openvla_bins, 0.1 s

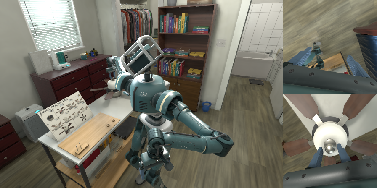R -338 -196 1733, 5 87 50, -71 38 -59, 43. L 61 355 676, 3 87 49, -93 20 -30, 110. Base. Camera 906, -4 -87 -49

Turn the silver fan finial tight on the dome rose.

128 128 128 128 128 128 115 128 128 128 128 128 128 255 128 128 128
